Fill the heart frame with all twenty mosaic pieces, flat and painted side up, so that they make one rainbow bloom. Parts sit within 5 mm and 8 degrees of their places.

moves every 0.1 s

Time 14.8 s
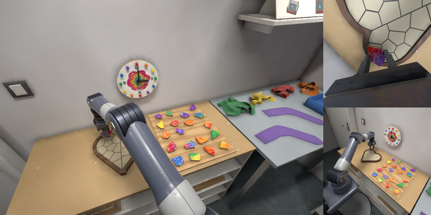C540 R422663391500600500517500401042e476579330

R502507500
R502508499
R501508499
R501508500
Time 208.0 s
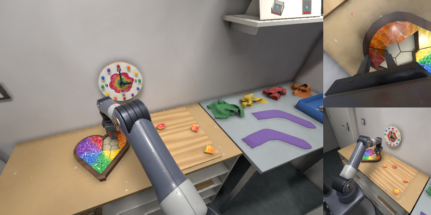C540 R431669393500600500518500402041e479578332

hold
R501499499
R501498499
R501495499
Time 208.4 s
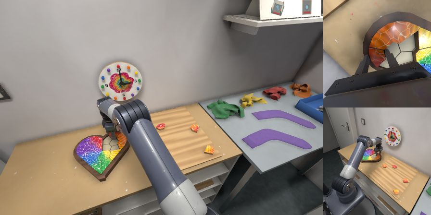C540 R431669393500600500518500402048e479578332

R503491499
R506487499500499500500
R515485497500497500511
R528486495500495500500
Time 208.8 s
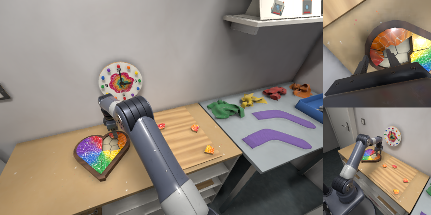C540 R436664393500600500521500402057e482573331

R543491492500493500500
R555495490500490500500
R561497489499489500500
R563499489499489500500
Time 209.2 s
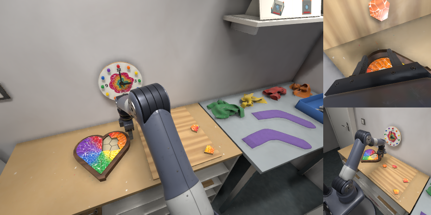C540 R460662389500600500535500406059e494560327

R564499488500488500500
R565499487500488500500
R564499488500488500500
R564499488500488499500
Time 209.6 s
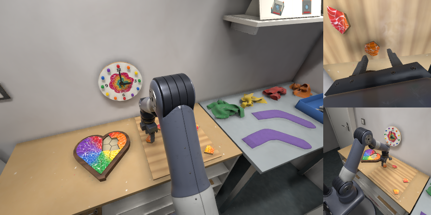C540 R488663384499600500552501414059e508551323

R564498488500489499500
R563499489500489500500
R565499489500488500500
R564499488499488499500
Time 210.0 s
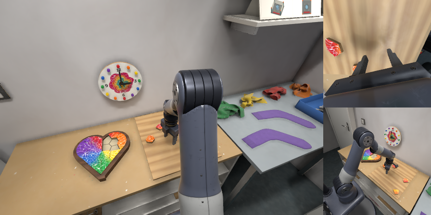C540 R516662379499600500566501425059e521545319

R563499488500488499500
R564499489500488500500
R562499489500489500500
R559500490500489499500
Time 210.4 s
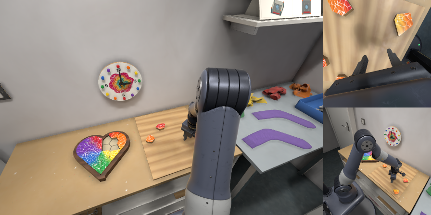C540 R544662374499600500578501437059e534543316

R554501491500489499500
R548502492500491500500
R539504494500493500500
R529506495500494499500
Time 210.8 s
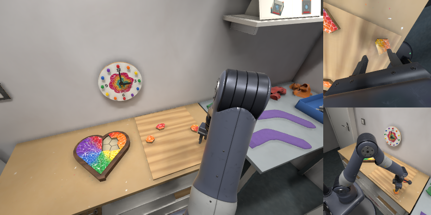C540 R564664371499600500586501448059e544544316

R520506496500496499500
R511504498500497499500
R505502499
hold
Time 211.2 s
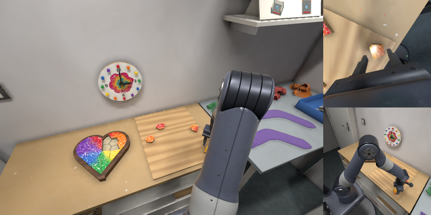C540 R568665371500600500587500451059e547546317

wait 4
R499500500
R498500500
hold
hold
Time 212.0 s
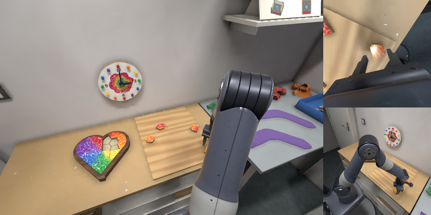C540 R568666371500600500587500451059e547546317

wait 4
R501500500
R502502500
R503504501
R503506501
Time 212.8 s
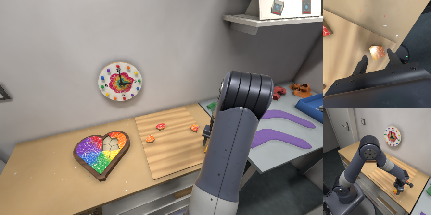C540 R569667371500600500587500451059e547546318

R502508501
R500509500
R499509500
R500507499
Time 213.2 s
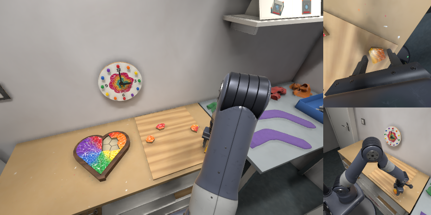C540 R569671371500600500587500451059e548548320

R500504499
R500502499500500501500
R500501500
hold
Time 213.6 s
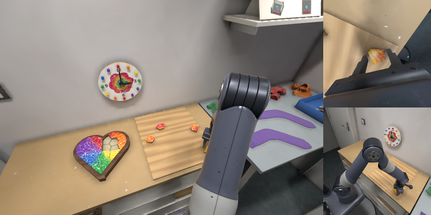C540 R569672371499600500587500451059e549549321

hold
R500500499500500500460
R500500499500500500460
R500499500500500500460
R499499500500500500460
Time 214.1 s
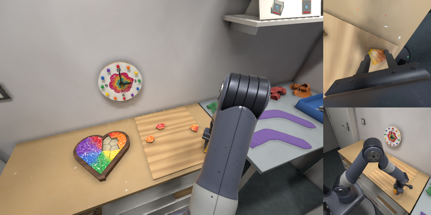C540 R569672371499600500587500451044e549549321

R499499499500500500490
R500500499500500500490
R500499500500500500490
R500498500500500500490
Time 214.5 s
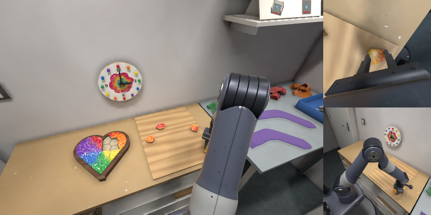C540 R569672371499600500587500451041e549549321

R500495500
R500491499
R500488499
R500486499
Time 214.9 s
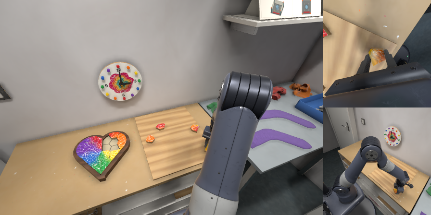C540 R569669371499600500587500451041e548548319

R500487500
R500490500
R500494500
hold
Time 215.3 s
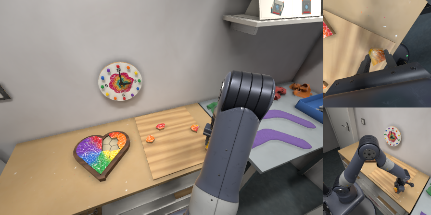C540 R569664371499600500587500451041e547546317

R500499499
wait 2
R495498500500498500500
R489496500500494500500
R477493499500488500500
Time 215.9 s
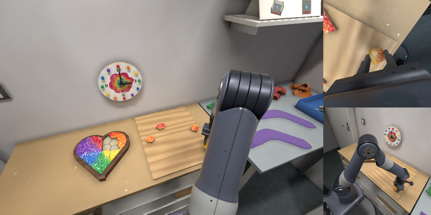C540 R565663371500600500590500457041e546545316

R464491499500482500500
R451492500500476500500
R443495500500471500500
R439498501500469501500
